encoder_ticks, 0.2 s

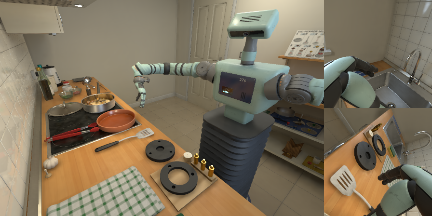R joints 36 82 -23 100 132 -77 -45, 474 -349 1072, 30 -5 -95, 17 99 0, 81, tips 13 -10 103, 18 89 104, 3 90 105. L joints -33 87 77 136 99 -104 154, 353 437 1307, 78 -22 -58, -30 -95 -4, 81, tips 13 10 103, 18 -89 104, 3 -89 105. Torso joints 304. Base. Camera 839 404 1437, -52 -74 -44, -82 58 -1
2457,2978,1789,3181,3555,1168,1539,81,13,-10,103,18,89,104,3,90,105,1675,3037,2929,3593,3169,866,3798,81,13,10,103,18,-89,104,3,-89,105,304,0,0,2048

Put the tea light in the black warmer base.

2459,2978,1789,3181,3556,1168,1540,81,13,-10,103,18,89,104,3,90,105,1701,3023,2890,3586,3162,871,3766,81,13,10,103,18,-89,104,3,-89,105,304,0,0,2048
